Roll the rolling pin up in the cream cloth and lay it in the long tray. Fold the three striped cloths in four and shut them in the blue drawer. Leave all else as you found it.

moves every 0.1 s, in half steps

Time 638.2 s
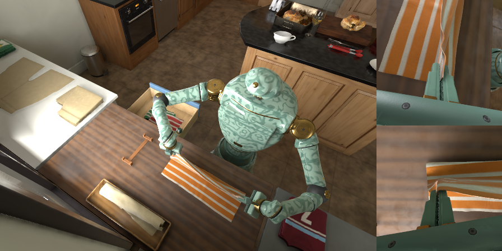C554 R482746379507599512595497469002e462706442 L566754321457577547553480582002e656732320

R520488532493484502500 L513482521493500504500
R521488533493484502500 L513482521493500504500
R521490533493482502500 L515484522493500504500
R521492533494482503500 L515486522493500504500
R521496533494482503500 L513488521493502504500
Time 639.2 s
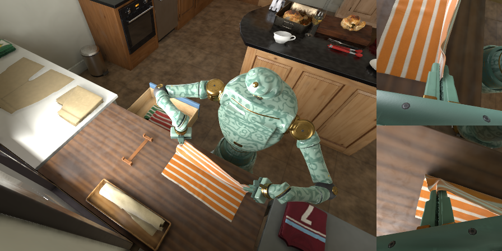C554 R492745395502600501600498501002e461706458 L573748332450579536554495584002e667733324

R504506507 L504498504
hold
hold
hold
hold
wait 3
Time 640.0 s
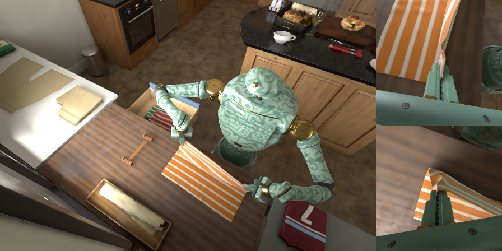C554 R493746396501600501600499502002e461706459 L574748332450579536554496584002e667733324

R496496496501502499500 L500498497
R491492489501506499500 L498498496501500499500
R487488482504508498500 L497498494
R485488478506510500500 L497498492501500499500
R482490475504512498500 L495498490501500499500
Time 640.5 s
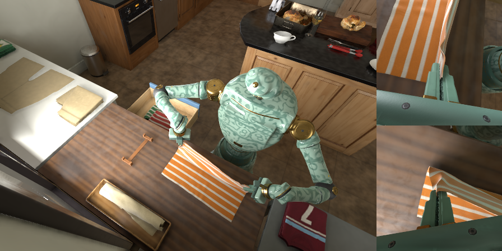C554 R490744392502600504600498496002e461705455 L573748331451579537554495584002e666732323

R482494475504512498500 L494498489503500497500
R481496474507514498500 L492500488506500497500
R482500472507516498500 L491502486506500497500
R484502474507516498500 L491506483506500497500
R485502475507516498500 L491506483508500497500
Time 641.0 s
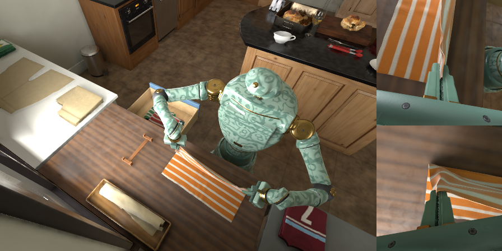C554 R485744385506599509598496482002e461705447 L570748327453578541554489583002e662732321

R484504474508516497500 L491508483508500497500
R484506474508516497500 L489510482506498497500
R484508474507516498500 L488510481506498497500
R482508475507516498500 L488512483506500497500
R484510477507514498500 L490512485506500497500
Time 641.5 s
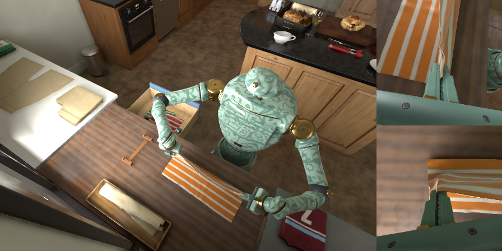C554 R481746379509598515595496469002e462705439 L568751323455577546553482583002e658732320

R486514476506512500500 L489512482506500497500
R486516476506512500500 L491514483507500498500
R485520478506512500500 L490516485507500498500
R487520479506512500500 L490516485506498497500
R488522481506514500500 L490516485506498497500
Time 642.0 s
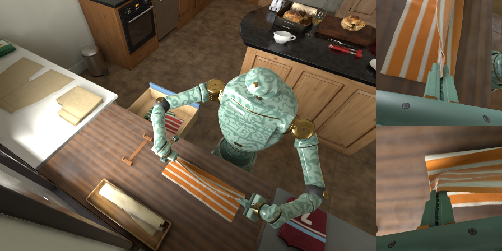C554 R477751372513597521590497457002e464706432 L564755318457575551553476581002e653732319

R488522481506512500500 L492518485506500497500
R488524483506510500500 L492520485504500498500
R488524483506508500500 L491522486503500497500e479508502
R490526485506508500500 L491522486504500496500
R491526486506508500500 L492522488506500497500
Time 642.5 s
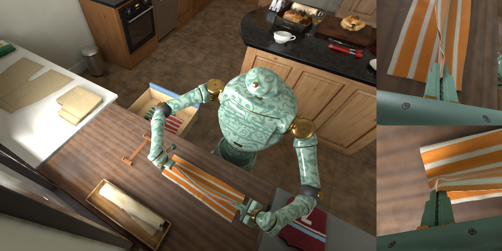C554 R473757367516595525586500448002e466708425 L562761313459573554552470580002e648733319

R492528488507508498500 L494522489504500498500
R494530489506508500500 L494522489503498497500
R494530489504508498500 L494524492503500497500
R494530492503506500500 L494524492503500497500
R496530493504506501500 L496520493503500497500
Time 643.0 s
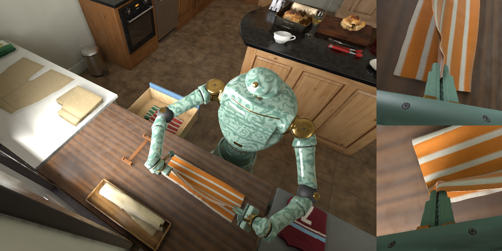C554 R471766363519594529582501443002e469712420 L560768310460572557551466579002e643733319

R498524496 L497514494
R498514496503502500500 L500510497501500499500
R499506499500502500500
L500500500
hold
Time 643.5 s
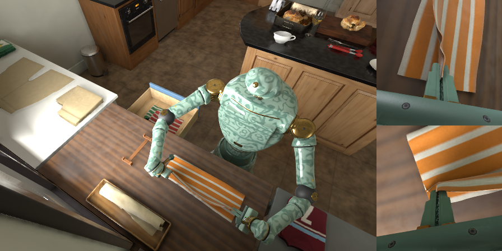C554 R471770362519593530580503441002e471713418 L559770310461572558551464578002e641733319

hold
hold
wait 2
R503488506497498500500 L502492504499500501500
R506474511496494502500 L504486507496500502500
R509464517493492502500 L506480511494500500500
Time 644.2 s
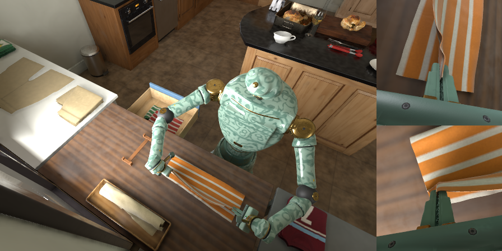C554 R472766364518594528582502443002e469713420 L560768310461573556551466579002e643733319

R512458519493492502500 L508476512494502500500
R514458524493492502500 L508474515493502502500
R515460525492490500500 L509474517493500502500
R518460528490486502500 L512474519494500503500
R518462528490484502500 L513474518493500504500
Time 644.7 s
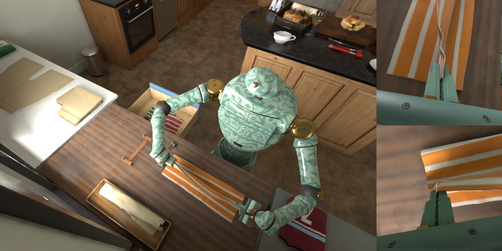C554 R476756370513597522588499452002e465709429 L562762314460576552552472581002e648732319

R519464529490482502500 L513474518493500504500
R519466529490482502500 L512476519494500503500
R522470532490482502500 L511476521496502504500
R524474533490482502500 L515476522493502504500
R524482536490480502500 L516476523492500506500
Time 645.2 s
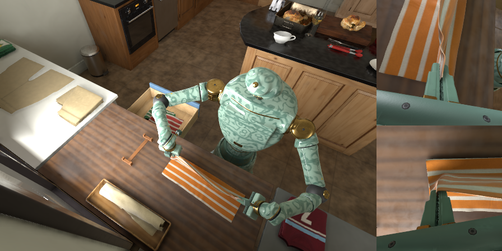C554 R481748378508599514594497467002e462706439 L566756320457577547553480582002e654732319

R525488540490478502500 L518476528492500506500e526506510
R527494542490478502500 L518478530490500507500
R525496540492478503500 L518480530489500506500
R525498540492478503500 L519482529489500506500
R525498540492478503500 L519482529490502507500
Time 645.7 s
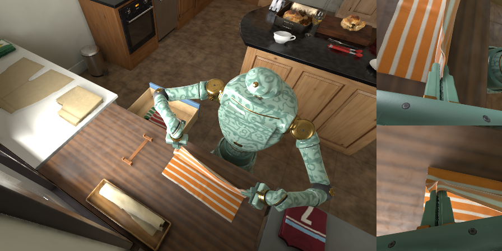C554 R488747388504600506599497485002e461706451 L570751327452578540554490584002e662733322

R520498532494482503500 L515486525493502504500
R513498521496488502500 L512490517494500503500
R505500510
R502500504
hold
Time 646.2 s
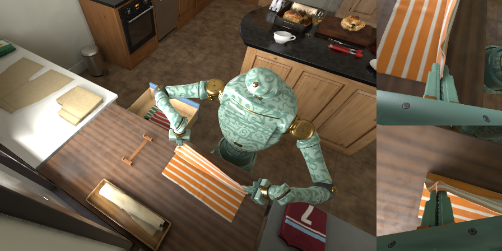C554 R491746393502600503600498495002e461706456 L573749330450579537554495584002e666733324

hold
hold
R496500493503502500500 L500498500501500499500
R491500486503506500500 L498500496
R485500478503510500500 L495502490504500498500
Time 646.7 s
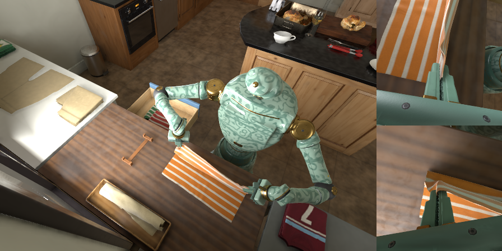C554 R489747391503600504600498492002e461706454 L572749330451579538554494584002e666733323

R482500475504512498500 L494502489506500497500
R481502474507514498500 L491502486506500497500
R482504472507514498500 L490504485504500496500
R482508472507514498500 L489508482507500496500
R482512475507514498500 L488512481507500496500
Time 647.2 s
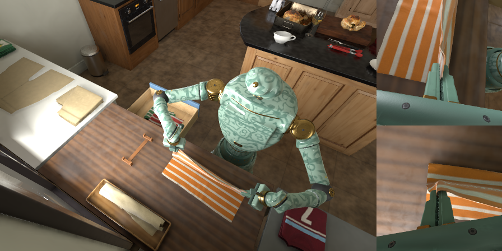C554 R484748383506599510598497479002e461707447 L569751325454578543554486583002e661732321

R485518478507514498500 L487516479508500497500
R487520479507516498500 L488516481508500497500
R487522479507516498500 L488518481507500496500
R487522479507514498500 L488520481507500496500
R488522481507514498500 L488520481508500497500
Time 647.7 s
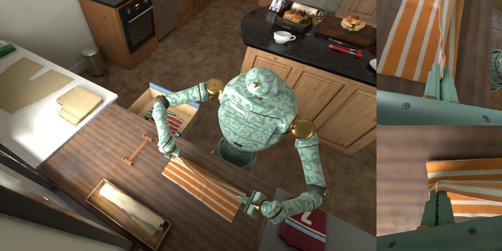C554 R480754377510598516594497465002e463709440 L566756320457576549554478581002e656732320

R488522481507514498500 L489518482507498498500
R487522479507514498500 L491520483506498497500
R487522479507514498500 L490520485506500497500
R488522481507512498500 L491520483506500497500
R487524482508512500500 L491520486506500497500
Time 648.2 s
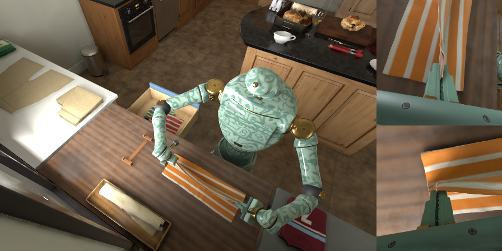C554 R477760372514596522589498454002e465711433 L563761315458574553553472580002e650733319

R487524482508512500500 L492520488506498497500
R488522481507512498500 L492520488506498497500
R489522482507512498500 L492520488504500498500
R489524482507512501500 L494520489504500498500
R488524481507510501500 L494520489503500497500
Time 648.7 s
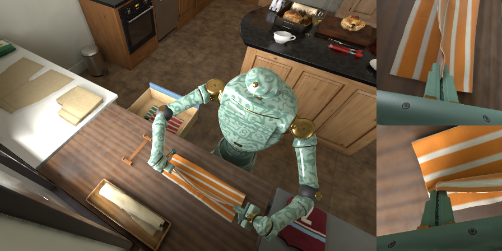C554 R473767367517594528583501444002e468713424 L561767312460572557551467579002e646733319

R489522482506508500500 L494520492503500497500
R491518486506508500500 L496516493503500497500
R494512492 L497508497
L499502499
R500500500500502500500 L500500500500500500500
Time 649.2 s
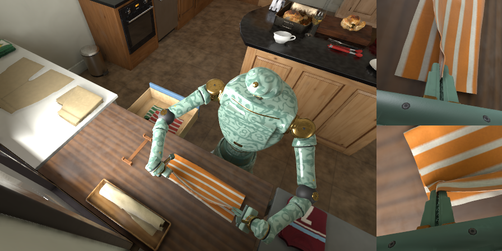C554 R472771364519593530581503441002e470714419 L560770310461572558551465578002e642733319

hold
R500500500500500500500 L501500501
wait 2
R501498501
hold
R494504495 L499502499501500499500
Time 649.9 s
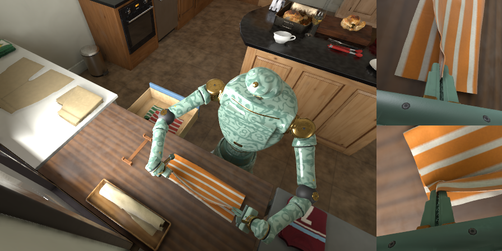C554 R471771364519593530580503441002e471714419 L560770310461572558551464578002e642733319

R487510485 L498506496504500498500
R484512479 L497508494506500497500
R482512481499500501512 L497506494506500497512
R487508488
R493504496499500501518 L500500500500500500515
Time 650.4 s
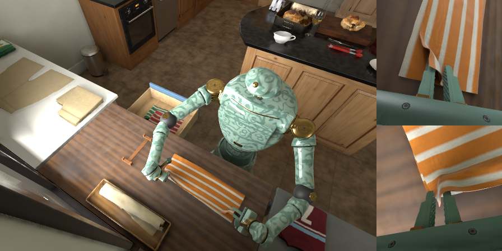C554 R467774359519593530580503441027e474714413 L559772309462570561550461577027e639732318

R497500497 L500498500
R497498497496500502506 L501496499500500500506
R491496495494500503500 L500494494
R488494492493500504500 L497492489496500502500
R487486485489500506500 L496486480490500499500e493494496
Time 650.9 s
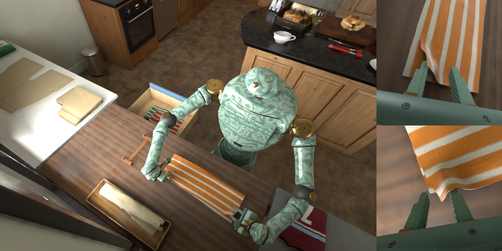C554 R465773357517595526580502441034e474714413 L558771307462571559551462578034e639731318

R484478482486500509503 L498478473484502499504
R484466482482494511500 L499466469479506497500
R487454485479486511500 L500454465474508492500
R497442492479478508500 L499442469470506491500
R506434497482472508505 L499434477466506490504
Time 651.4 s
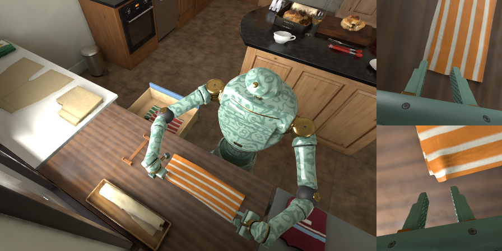C554 R463762353507599510587499450042e470711419 L558759299469585543553478582042e637723314

R517434502483468506500 L498434496466506490500
R528438505486466506500 L498436511466504490500
R536450509489468506500 L495448523468502487500
R537458510490468505500 L494456527471502487500
R526476510496478502500 L495474523483502489500
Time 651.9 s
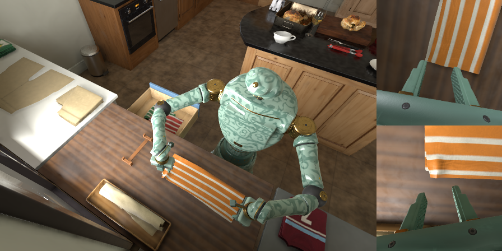C554 R470748355500600500598500478042e465705426 L557745303480596517554496584042e637712310

R512490505
hold
R501500499500500500500 L501500499500500500500
hold
R503498500500492500500 L499498507499504501500
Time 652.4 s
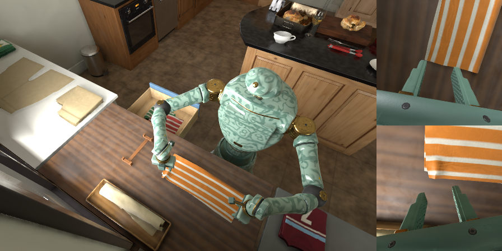C554 R471748355500600500598500480042e465705426 L557745303482597516554496584042e636711310

R506498497500484500500 L496500516497510500500
R507498496500474500500 L494500521496514499500
R508500497500466500500 L492498526496518499500
R510500495500464500500 L493500529494520500500
R511500494500464500500 L494500530494520500500
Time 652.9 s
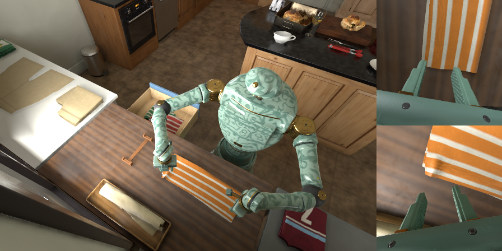C554 R473748354500600500600500508042e465704425 L555746310484598514567500575042e634710310

R512498492500462500500 L493500531493520499500
R512498492500462500500 L491502530494520497500e485502502
R514500494500464500500 L490502529496520499500
R512500492500464500500 L491502527496520499500
R512500492500464500500 L491502530494520500500
